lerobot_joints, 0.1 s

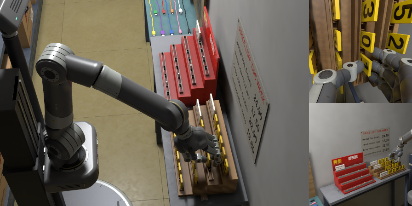R joints 38 0 18 118 1 44 -38, 557 -143 101, 43 -1 -90, 90 -4 43, 12, tips 0 -4 172, 30 30 178, 0 31 178, -30 30 178. Torso joints 550. Camera 291 -1091 1448, 7 68 -73, 99 -12 -2
{"j1.pos": 38.5, "j2.pos": 0.0, "j3.pos": 18.1, "j4.pos": 118.4, "j5.pos": 1.4, "j6.pos": 44.4, "j7.pos": -38.0, "grip.pos": 8, "thumb_x.pos": 0.0, "thumb_y.pos": -4.4, "thumb_z.pos": 171.5, "index_x.pos": 30.3, "index_y.pos": 30.2, "index_z.pos": 178.0, "middle_x.pos": 0.0, "middle_y.pos": 30.5, "middle_z.pos": 178.4, "ring_x.pos": -30.3, "ring_y.pos": 30.4, "ring_z.pos": 178.0, "t1.pos": 550.0}

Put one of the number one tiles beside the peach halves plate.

{"j1.pos": 38.4, "j2.pos": 0.0, "j3.pos": 18.1, "j4.pos": 118.4, "j5.pos": 1.3, "j6.pos": 44.3, "j7.pos": -37.9, "grip.pos": 8, "thumb_x.pos": 0.0, "thumb_y.pos": -5.2, "thumb_z.pos": 171.9, "index_x.pos": 30.3, "index_y.pos": 29.9, "index_z.pos": 178.0, "middle_x.pos": 0.0, "middle_y.pos": 30.6, "middle_z.pos": 178.3, "ring_x.pos": -30.3, "ring_y.pos": 30.7, "ring_z.pos": 178.1, "t1.pos": 550.0}
